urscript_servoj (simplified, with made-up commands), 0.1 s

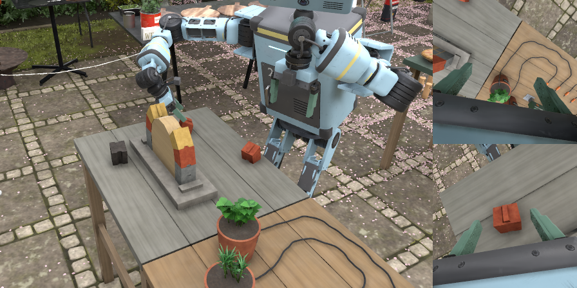R joints 104 66 -107 99 -59 87 -117, 349 -335 931, -50 36 -79, 59 81 -1, 86. L joints 120 41 -72 96 104 -115 60, 458 224 1219, 0 0 -100, 0 100 0, 110. Torso joints 476. Base. Camera 1400 750 1771, -64 -54 -55, -66 75 3
right: servoj([1.8116, 1.1548, -1.8653, 1.7255, -1.0348, 1.5149, -2.0413])
right: rq_move(56)
left: servoj([2.1013, 0.7118, -1.2492, 1.6785, 1.8211, -2.0128, 1.0541])
left: rq_move(0)
set_torso([0.476])
set_base([0.000, 0.000, 0.0000])

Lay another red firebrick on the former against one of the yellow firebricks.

right: servoj([1.7531, 1.1369, -1.8748, 1.7141, -1.0601, 1.4574, -2.0589])
